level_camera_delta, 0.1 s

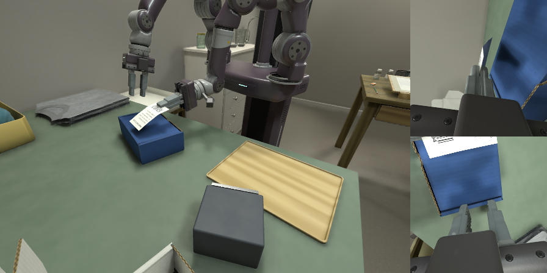R -235 222 663, -14 96 -23, -79 -25 -56, 28. L -135 241 590, -77 18 -61, 13 98 12, 0. Base. Camera 379, 1 52 86, 100 -2 0

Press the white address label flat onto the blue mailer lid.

R498504484500500500479 L484513521500506500499 B500500500
